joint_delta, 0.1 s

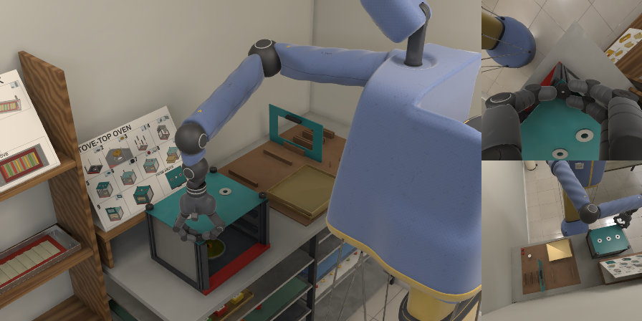R joints 87 -9 -103 96 -78 -5 158, 540 297 224, 1 0 -100, 79 61 1, 16, tips 0 -20 158, 15 20 160, -15 19 160. Torso joints 908. Base. Camera -581 1253 1440, 59 -60 -54, -72 -69 -2

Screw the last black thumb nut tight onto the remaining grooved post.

R510497490502513509550485t500515492i500485492m500484491 B500500500
